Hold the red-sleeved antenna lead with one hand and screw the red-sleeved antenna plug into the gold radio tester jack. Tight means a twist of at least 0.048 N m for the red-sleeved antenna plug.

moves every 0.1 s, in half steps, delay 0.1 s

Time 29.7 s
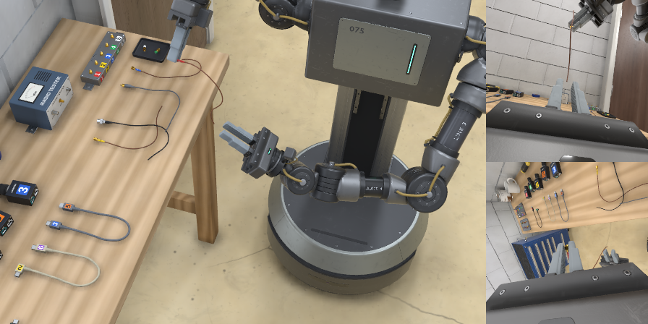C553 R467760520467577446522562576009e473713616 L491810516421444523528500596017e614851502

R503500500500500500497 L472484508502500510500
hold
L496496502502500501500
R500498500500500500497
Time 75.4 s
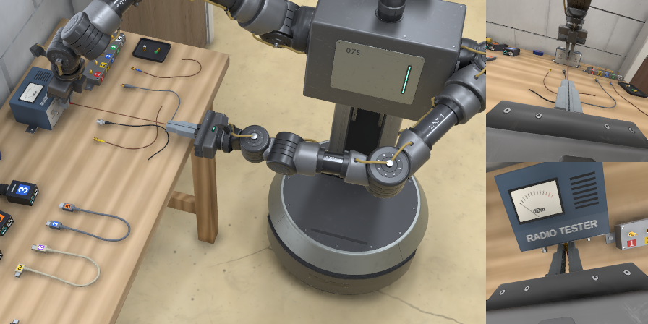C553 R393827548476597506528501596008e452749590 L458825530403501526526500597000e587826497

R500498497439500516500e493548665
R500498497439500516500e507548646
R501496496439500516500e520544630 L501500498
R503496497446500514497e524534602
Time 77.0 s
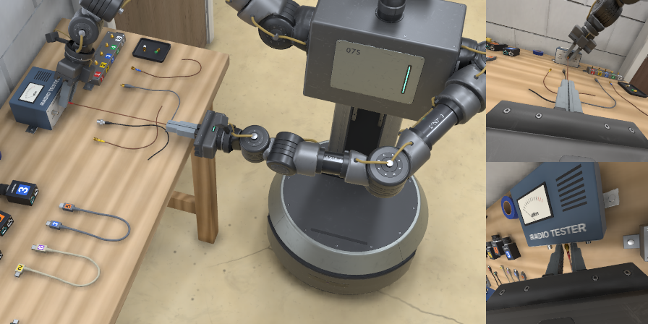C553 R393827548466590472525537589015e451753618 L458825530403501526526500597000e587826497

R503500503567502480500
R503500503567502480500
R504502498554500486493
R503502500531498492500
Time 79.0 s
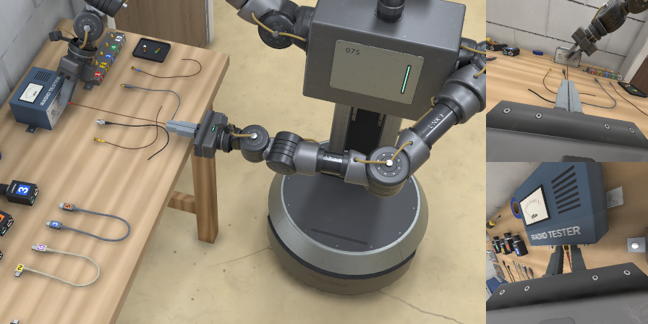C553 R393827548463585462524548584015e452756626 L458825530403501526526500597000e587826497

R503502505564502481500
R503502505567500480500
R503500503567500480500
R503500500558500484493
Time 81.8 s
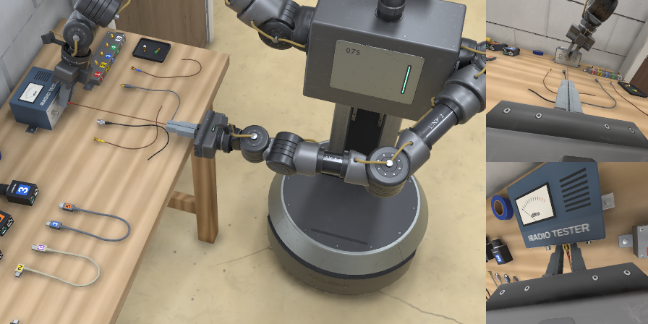C553 R393827548470594483527526593015e451751610 L458825530403501526526500597000e587826497

R505500504568500482500
R504500501555500484494
R501502498532500490500 L500500500
R500502503500500500495
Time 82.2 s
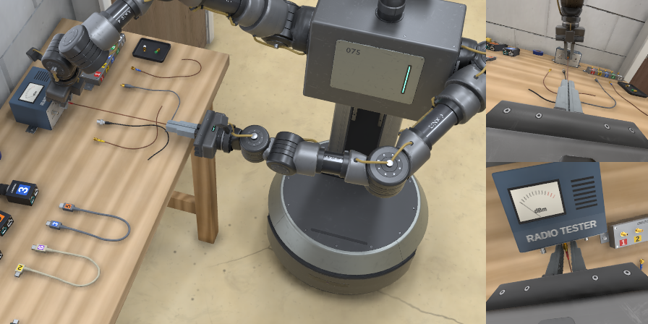C553 R394827549482595526527480594011e457750569 L458825530403501526526500597000e587826497

R497500503465500510500
R496500502442500516500
R497500500435500518497
R498498499438500518500
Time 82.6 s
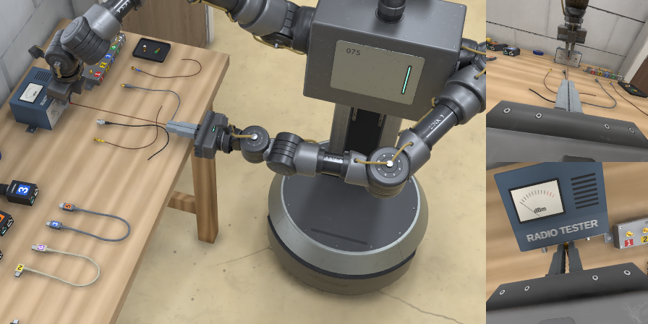C553 R393827548477597509528497596008e453748586 L458825530403501526526500597000e587826497

R500498497440502518500e481556673
R500498497442502516497e499552652
R500498497439500516500e515546634
R501498496439500516507e525540619
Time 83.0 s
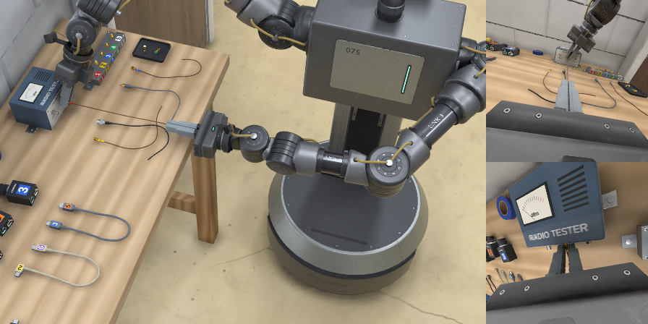C553 R393827548465588467525542587008e449758623 L458825530403501526526500597000e587825497

R501498498457500511500
hold
R503500500514500496500
R503500500540500490500
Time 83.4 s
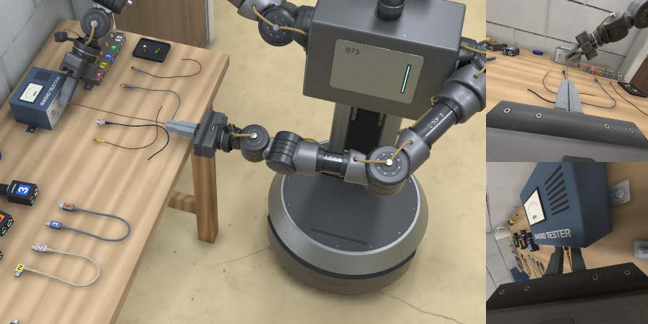C553 R393827548458571443520569570015e453764640 L458825530403501526526501597000e587826497

R502500501555502484500e489440386
R503502503560502482500e488448366
R505502504562500482500e492458352 L501500498
R502502504565500482500e505462328
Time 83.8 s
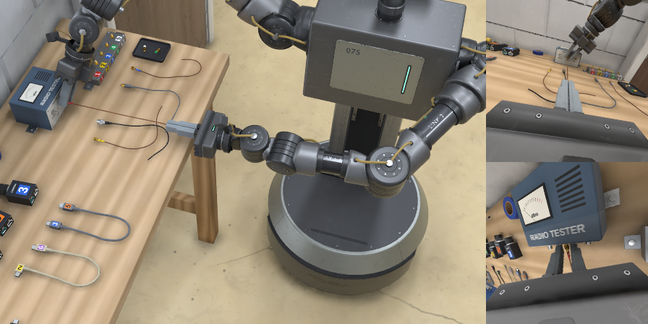C553 R393827548466589470526539588015e451754620 L458825530403501526526500597000e587826497

R503502503565500482500
R503502503567500480500
R503500500560500482493
R503502497536500491500
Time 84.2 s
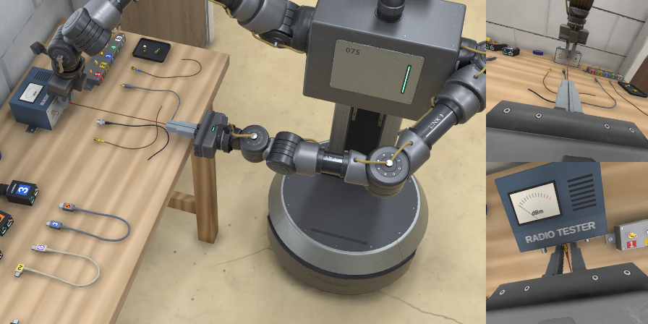C553 R393827549479597515528492596015e454748581 L458825530403501526526500597000e587826497

R503500500506500500500
R500500503469498508497
R500500500446500514500
R498500499436500516497
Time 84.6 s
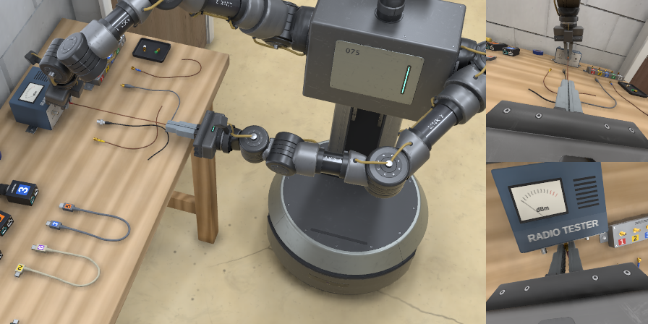C553 R393827549481596522527484595008e456749574 L458825530403501526526500597000e587826497

R498498499436500516497
R500498497438500518500e480552680
R500498497440500518500e500548655
R500498497440500518500e514546638
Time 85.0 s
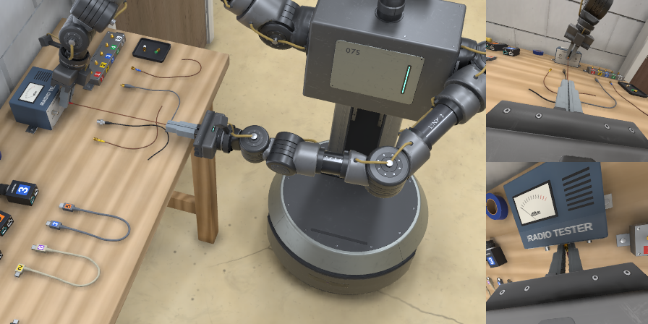C553 R393827548469593479526530592008e449755614 L458825530403501526526500597000e587826497

R501498496439502516500e524542623
R503498497453502512500e522530585
R504498498475500505500
R506498500494500500500
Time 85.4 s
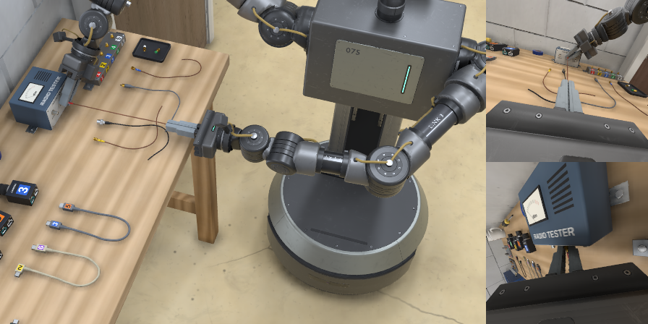C553 R393827547459572445520567572008e453763638 L458825530403501526526501597000e587826497

R504498498501500498497
hold
R504500501500500500507
R506498500
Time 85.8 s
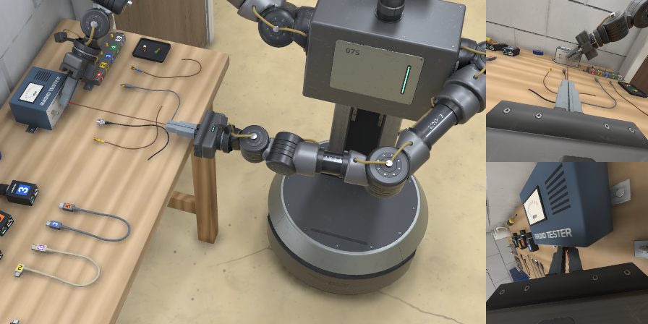C553 R393827547459571443520568570008e453764639 L458825530403501526526500597000e587826497

R507498498497500500500
R504498498511500496500e493492481
R502502501535500490500
R502502501551500486500
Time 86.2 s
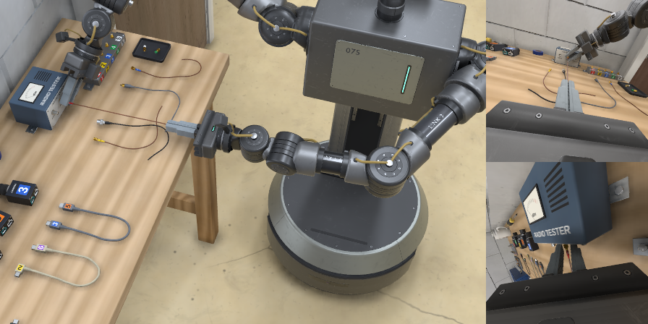C553 R393827547459573445521566572015e453763639 L458825530403501526526500597000e587826497

R503502500560500485500e491442369
R502500501562500482500e491456350
R502500504564502481500e499464331
R503502505567502480500
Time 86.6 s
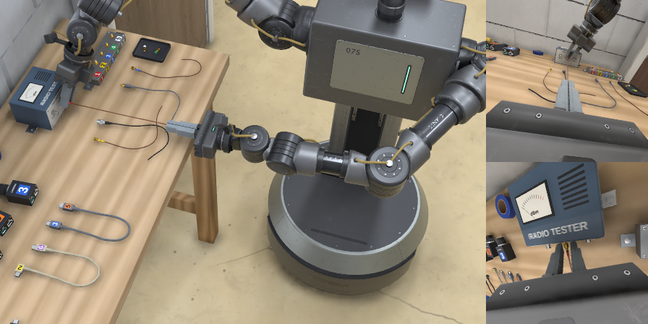C553 R393827548468592478526531592015e451752614 L458825530403501526526500597000e587826497

R505502504569500480500
R504500501564498484493
R503502497540500490500
R500502500511500496500
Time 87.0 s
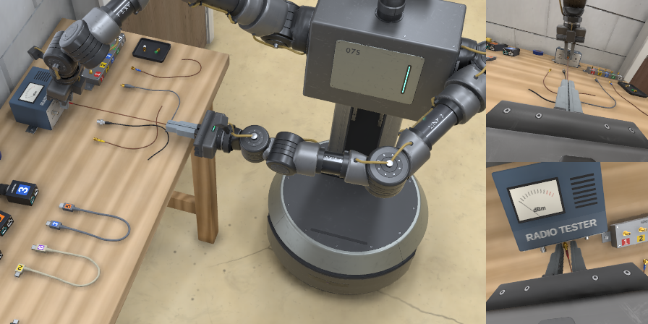C553 R394827549482596523527482595015e456749572 L458825530403501526526500597000e587826497

R499500502474500506497
R497500500447500516500
R497500500435500518497
R498498499436500519497
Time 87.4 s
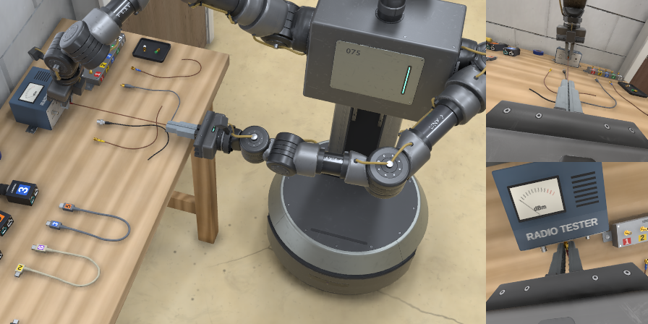C553 R394827548478597513528494596008e454748583 L458825530403501526526500597000e587826497

R500498497439500519500e480550680
R500498497440500518500e495552656
R500498497440500515497e511548638
R500498497439500516500e523542624
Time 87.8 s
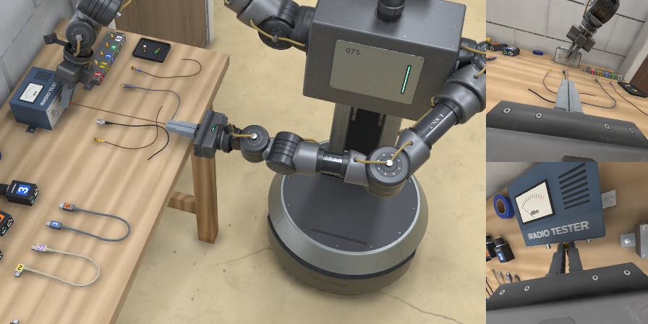C553 R393827548465589470525540588008e449757621 L458825530403501526526500597000e587826497

R501498498450500513507e524530589
R503498500474502506500
R503500500505502497500e498496493
R502500501535500490500e490466441
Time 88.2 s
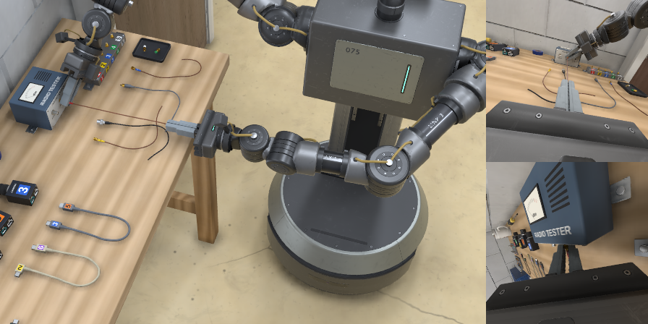C553 R393827547458570442520569569013e453764640 L458825530403501526526501597000e587826497

R502502504551500486500
R502502504560500482500e491440372
R503500503562500482500e491452350
R503500503565500482500e498462333
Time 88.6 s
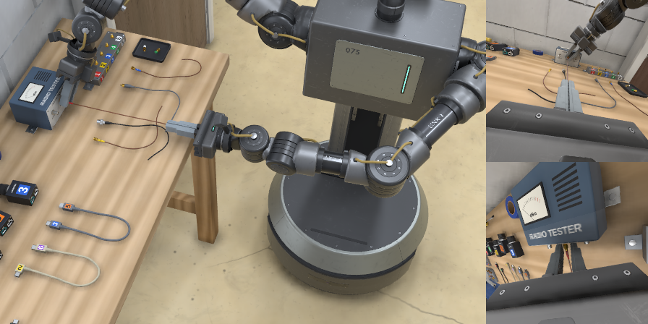C553 R393827548465588467525543587015e451755622 L458825530403501526526500597000e587826497

R503502503567500480500
R503502503567500480500
R504500501565500482494
R504500498543500489500
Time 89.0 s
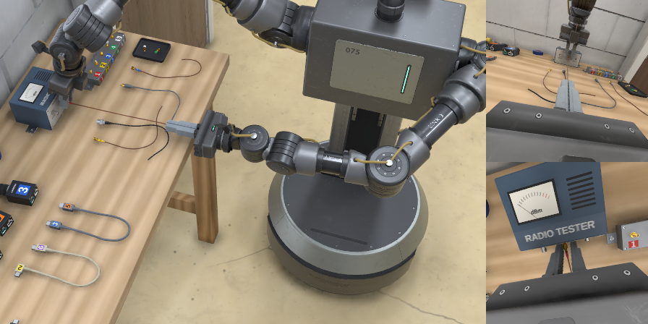C553 R394827549479597511528495596015e454748584 L458825530403501526526500597000e587826497

R501502498514500496494
R499500504476500506496
R496500502450500515500
R497500500436500519500
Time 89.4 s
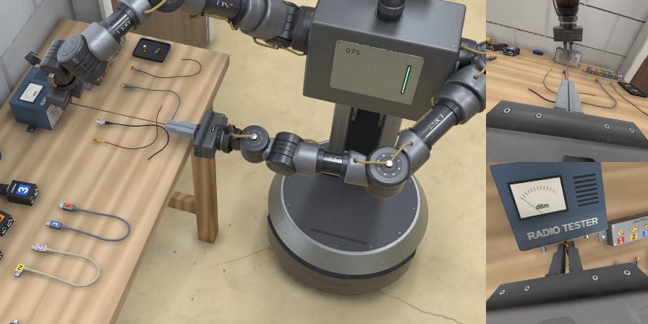C553 R394827548482595524528481594008e456750572 L458825530403501526526500597000e587826497

R498500499435500518497
R498498499438500518500e478552683
R498498499442500516497e497550655
R500498497442500516500e510548640
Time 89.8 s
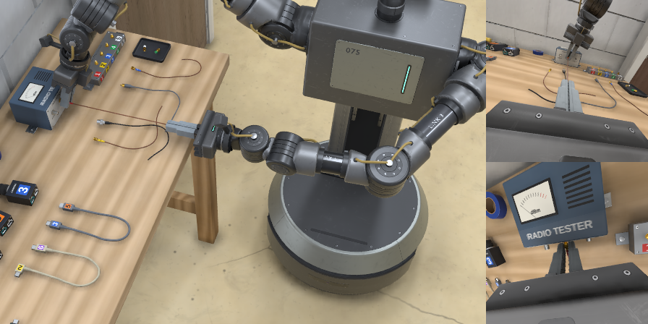C553 R394827548469593481526528592008e449754613 L458825530403501526526500597000e587826497

R501498496439502516497e520544627
R503498497447502513500e523532596
R503498497471502507500
R503500500490500502497
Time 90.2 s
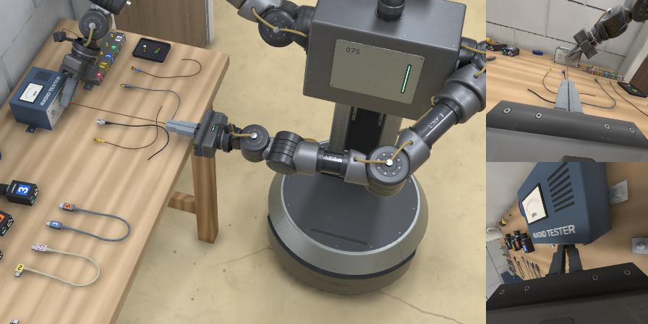C553 R393827547459573446521565573008e452763638 L458825530403501526526501597000e587825497

R503500500500500500500
hold
hold
R503500500497500500507
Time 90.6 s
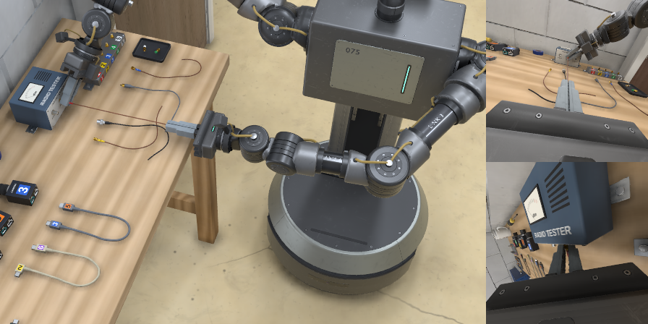C553 R393827547458571443520568570008e453764640 L458825530403501526526500597000e587825497

R503500500501500498500
R502500501521500494500e493482462
R500500503544500488500
R503500500557500486500e488440382
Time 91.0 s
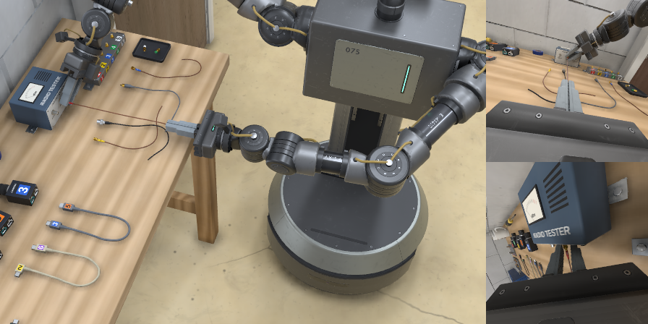C553 R393827548459574447521565573015e453763638 L458825530403501526526501597000e587826497

R503500500561500484500e489446362
R503500503562500482500e493458344
R502502504564500481500
R503502503567500480500
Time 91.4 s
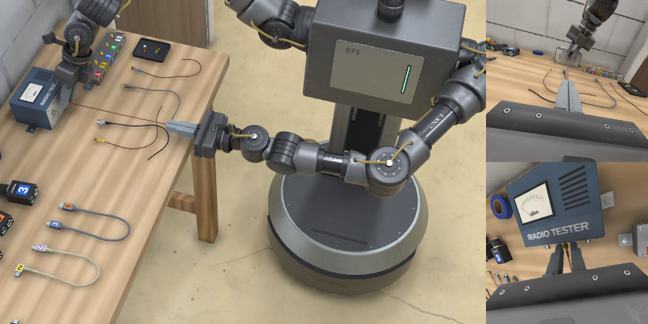C553 R393827548470594483527526593015e450752610 L458825530403501526526500597000e587826497

R503500503568500482500
R504500498555500484494
R503502497531500492500
R500502503499500502494
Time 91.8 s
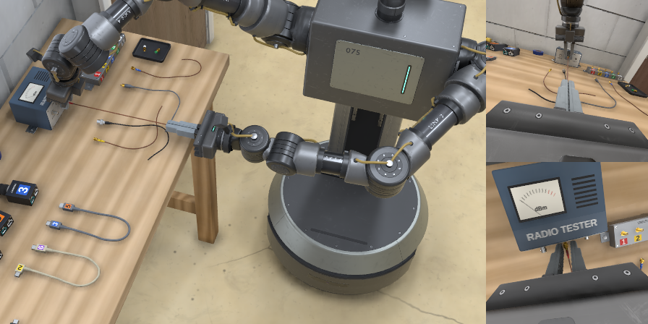C553 R394827548483595526527480594015e457750569 L458825530403501526526500597000e587826497

R497500503464500511496
R497500500442500516500
R497500500435500518497
R498498499438500518497
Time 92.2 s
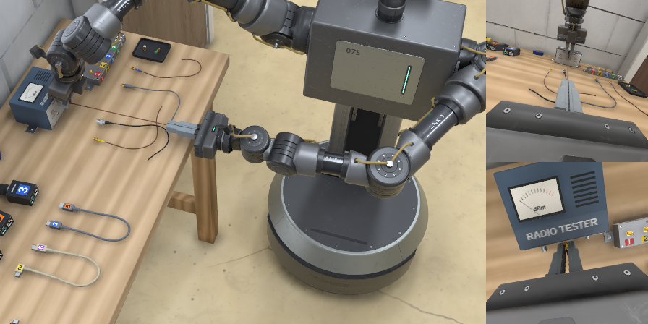C553 R394827548477597509528498596008e453748587 L458825530403501526526500597000e587826497

R500498497442500516500e482556669
R500498497442500516497e499554649
R500498497439500516497e515546634
R500498497439502516507e525540619
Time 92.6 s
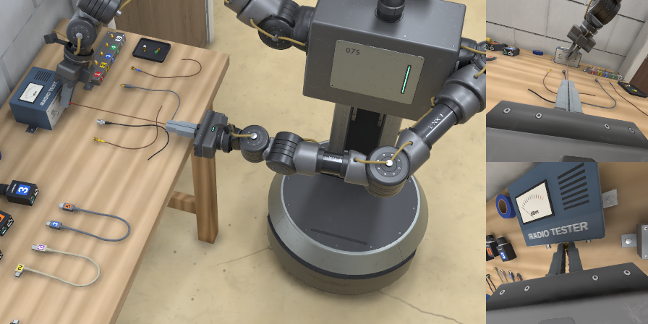C553 R393827548465588467524542587008e449758623 L458825530403501526526500597000e587826497

R501498498456502512500
hold
R504500498514500496500
R503500500540500487500
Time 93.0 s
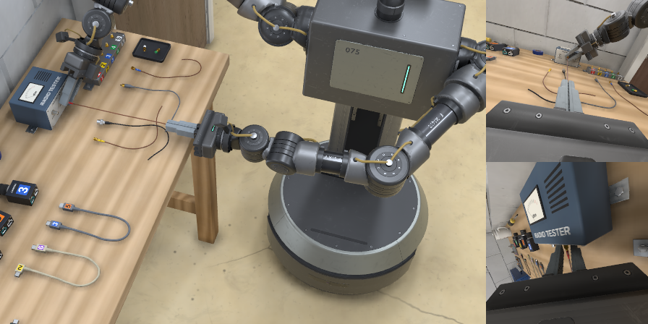C553 R393827547458570443520569570015e453765640 L458825530403501526526501597000e587826497

R502500501555500484500e488440387
R502502501561500484500e488448366
R502502504562500482500e492458349
R503502505564500481500e505460331
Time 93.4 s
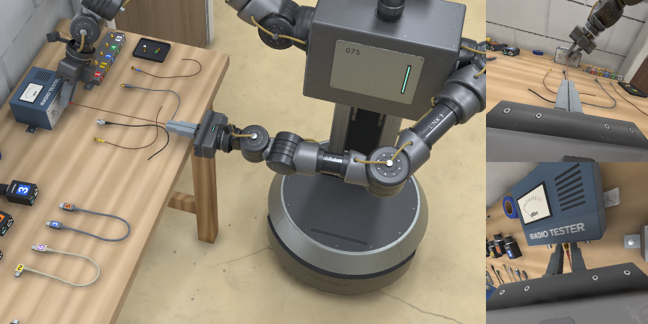C553 R393827548466589471525539589015e451754620 L458825530403501526526500597000e587826497

R505500504565500482500
R504500501567500480500
R503500500560500482493
R503502497537500490500
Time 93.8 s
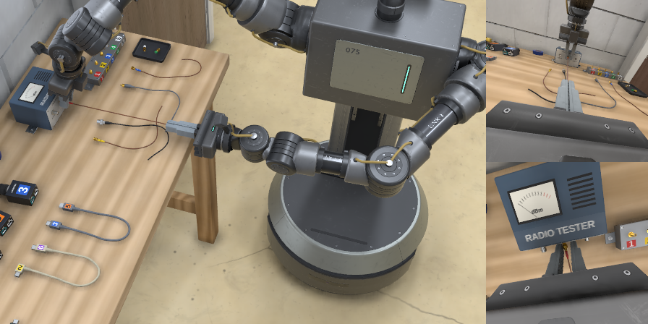C553 R394827549479597514528492596015e454748581 L458825530403501526526500597000e587826497

R502502501506500500500
R500500503471500509497
R499500502445500516500
R498500499435500518497
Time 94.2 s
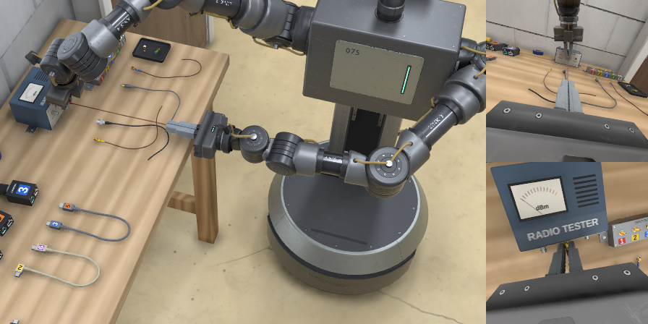C553 R394827548481596522528483595008e455749573 L458825530403501526526500597000e587826497

R498498499435500518497
R498498499439500516500e481554676
R500498497442500516500e498552653
R501498496440502518500e512548637
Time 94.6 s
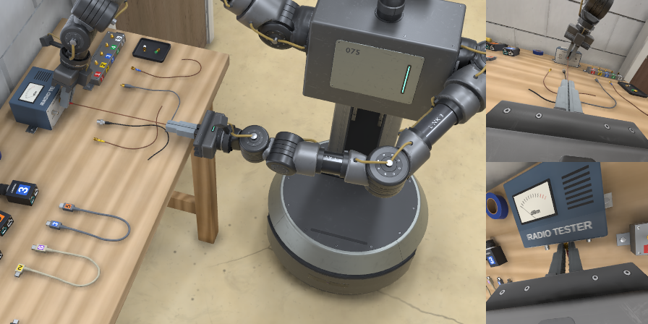C553 R393827548469592479526530592008e449755614 L458825530403501526526500597000e587826497

R501498496438502518497e524542623
R503498497450500513500e524530589
hold
hold
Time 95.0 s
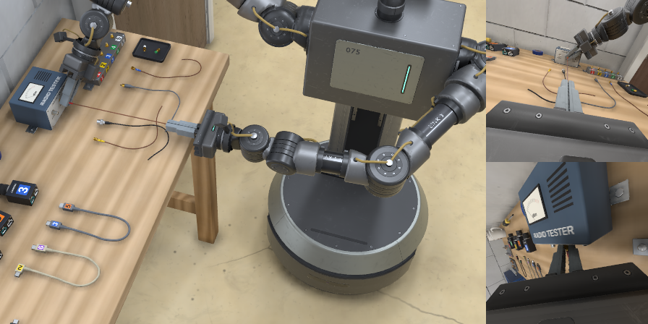C553 R393827547459572444520567571008e453764639 L458825530403501526526501597000e587826497

hold
hold
R503498500498500499507
hold
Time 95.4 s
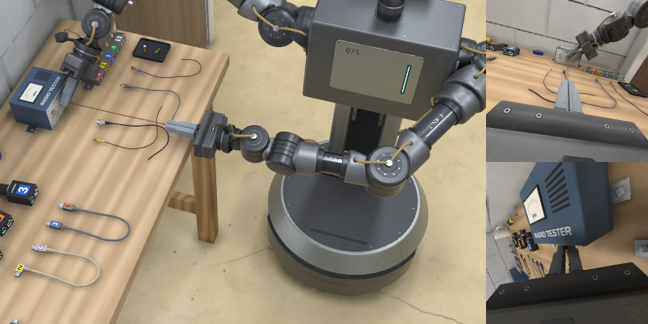C553 R393827547458571443520568570008e453764640 L458825530403501526526500597000e587826497

R503500500500500500500
R503500500521500494500e488494468
R503500500544500488500e474484425
R503500500557502486500e471472392
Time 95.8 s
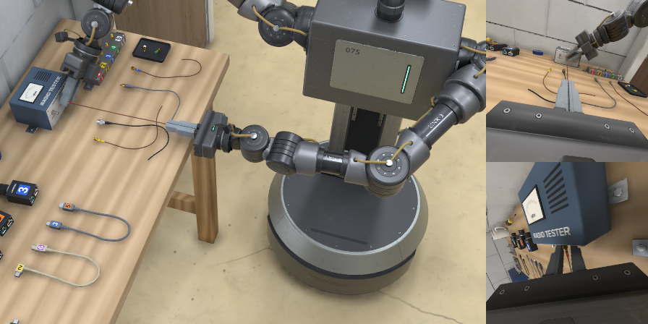C553 R393827548460574446521564573015e452763638 L458825530403501526526501597000e587826497

R502502501558500484500e480462373
R502502504557500483500
R505500504557500483500
R504498501560500485500
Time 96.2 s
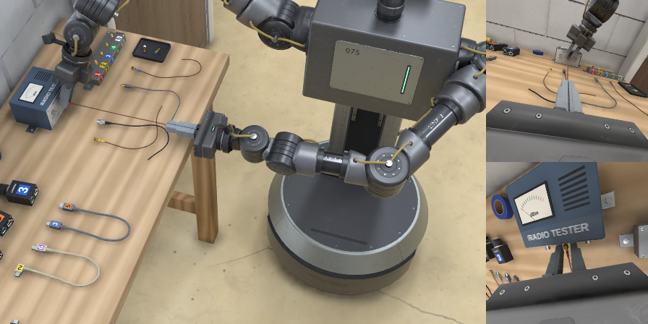C553 R393827549470593481527528592015e449755613 L458825530403501526526500597000e587826497

R503500503564500484500
R502502501562500482494
R503502497542500488500
R503500497514500496494
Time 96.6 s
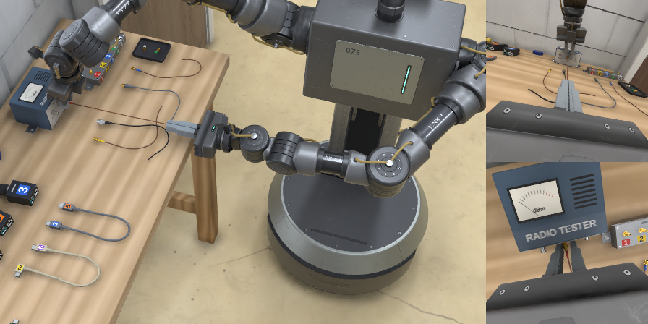C553 R394827549482596523527483595015e455750573 L458825530403501526526500597000e587826497

R500498506476500506495
R499500502447500516500
R498498499436500519500
R498498499438500518497
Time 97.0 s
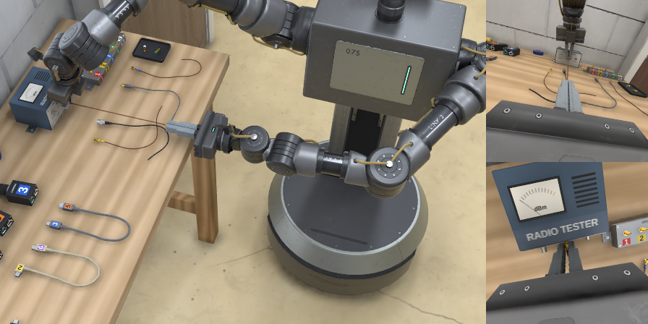C553 R394827548478597513528493596008e453749583 L458825529403501526526500597000e587826497

R500498497439500516500e480548680
R500498497439500516497e497550658
R501496498439500516497e510548642
R503496497442502516500e521544623
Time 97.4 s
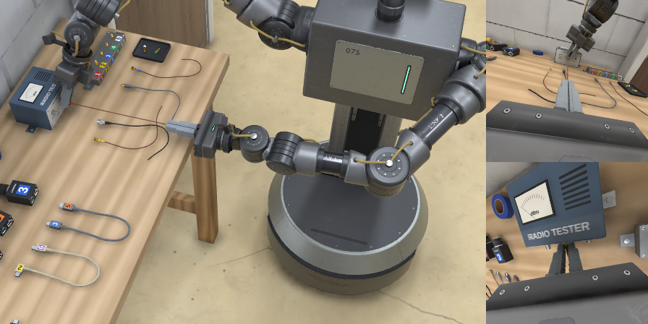C553 R393827548466589471525539589008e449757621 L458825530403501526526500597000e587826497

R503496497449502514507e525532595
R504498498469500508500
R503498500497500500500
R504500501528500492500e491474453
